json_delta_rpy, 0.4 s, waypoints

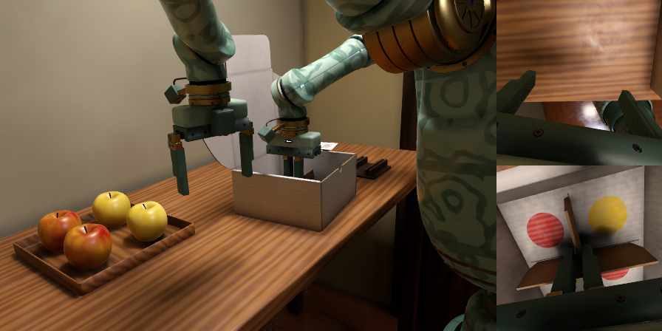R 429 122 56, 1 1 -100, 93 37 1, 10. L 338 370 157, 0 0 -100, 0 -100 0, 110. Base. Camera -177 661 352, 79 -54 -29, -58 -81 -6

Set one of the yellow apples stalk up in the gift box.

{"right": {"position": {"x": 0.4, "y": 0.2, "z": -1.5}, "rotation": {"roll": 0.2, "pitch": 0.0, "yaw": 0.0}, "grip": 0.23}, "left": {"position": {"x": -0.1, "y": -0.3, "z": 0.0}}, "base": {"forward": 0.0, "left": 0.2, "turn_left": 0.0}}
